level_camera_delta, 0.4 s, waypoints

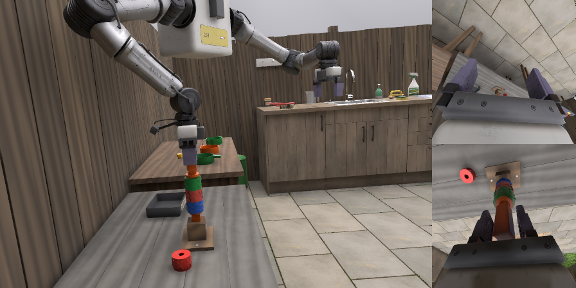R -92 205 920, 1 100 0, -4 0 100, 45. L 458 62 1318, -1 100 -3, 51 -3 -86, 94. Base. Camera 1188, -1 18 98, 100 7 0

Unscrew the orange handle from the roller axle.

R499500500500600501500 B500500500
